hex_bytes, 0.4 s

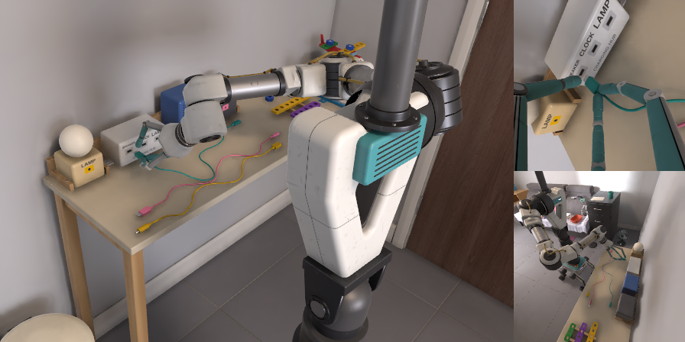R -222 777 1110, -55 68 48, 51 73 -45, 21, tips 0 -36 200, 7 2 199, -7 2 199. Base. Camera 831, 5 58 81, 100 -8 0

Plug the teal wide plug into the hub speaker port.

8067E48237C27F37E7F6B800800800800800800800800800800800800
